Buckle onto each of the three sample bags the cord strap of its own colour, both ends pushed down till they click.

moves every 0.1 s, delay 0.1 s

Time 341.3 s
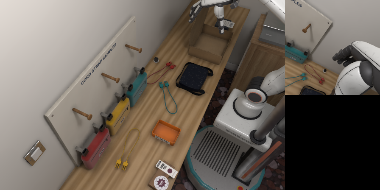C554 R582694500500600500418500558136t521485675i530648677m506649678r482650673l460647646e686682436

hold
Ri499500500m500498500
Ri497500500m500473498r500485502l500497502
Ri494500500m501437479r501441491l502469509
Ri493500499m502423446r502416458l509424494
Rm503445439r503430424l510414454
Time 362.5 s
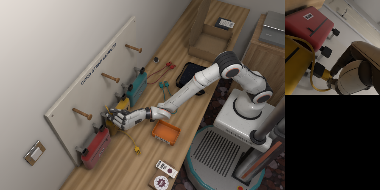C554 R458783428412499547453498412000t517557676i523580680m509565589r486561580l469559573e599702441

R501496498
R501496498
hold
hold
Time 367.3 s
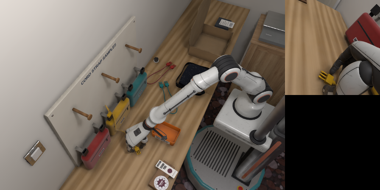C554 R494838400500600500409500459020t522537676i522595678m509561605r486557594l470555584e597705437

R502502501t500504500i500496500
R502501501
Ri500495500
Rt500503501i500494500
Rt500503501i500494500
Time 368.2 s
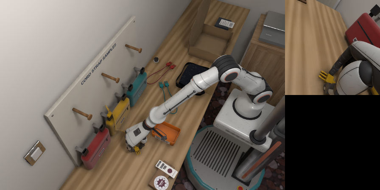C554 R494838400500600500409500459011t521544677i522589679m509562605r486557594l470555584e598705437

Rt502511497i502488496m500500495r500500496l500501497
Rt502515496i502487496l501500496
Rm500500495r500500496l501501496
R502499501m500500495r500500496l501501496
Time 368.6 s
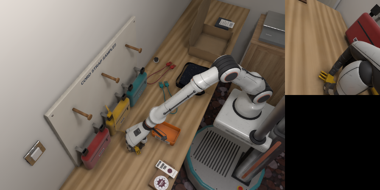C554 R494838400500600500409501459009t522544677i522587678m509562602r486557590l470556582e598705437

R503488502499499500500t501513496i502487496r500500496
R503473503498497501500m500500496r500501496l500501497
R501455504499492505500m500500496r500501496l500501497
R502447505501486507500
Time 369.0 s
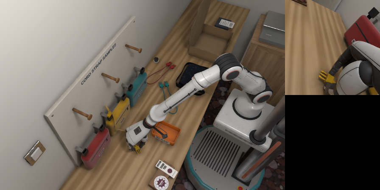C554 R494833401500600499410499457009t522544676i522587678m509562597r486557586l470557577e600702439

R502447507503483510500t501513497m500500496r499501496l500501497
R502454509503482513500m500500496l500501497
R503463509504484514500
R502466510505487515500m500501497r500502499l500501499
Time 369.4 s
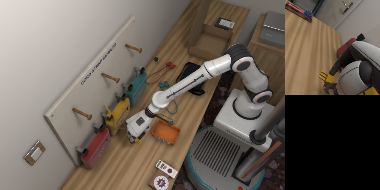C554 R494811403484599500423488437009t521544677i522587678m509562592r486558581l469559573e610693444

R503469509505489515500
R503470509505491515500
R502471510506492516500m500501500r499502499
R502472510508493516500
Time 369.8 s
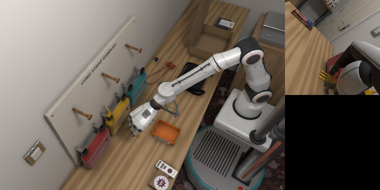C554 R493797407461592503439477424010t521544677i522587678m509563589r486560580l469560572e620687447

R502474512509495516500
R502476513509496517500
R501478516509496517500
R499480520511497518500
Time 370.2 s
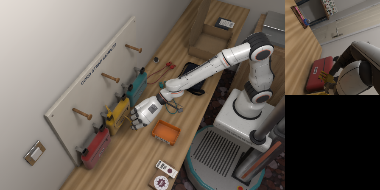C554 R492785413439579509453473416010t521544677i522587678m509564589r485561579l469560572e629683449

R497484524513499519500
R496488527514501519500
R495493530515502519500
R495498531516504518500
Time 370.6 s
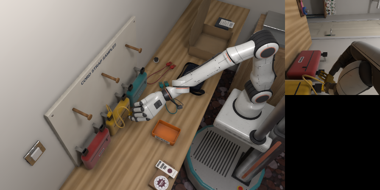C554 R489776423419556519462476411010t521544677i522587678m509564589r485561579l469560572e633681450

R494502532517505518500
R493504532517506518500
R493506534517507516500
R492506535518507515500
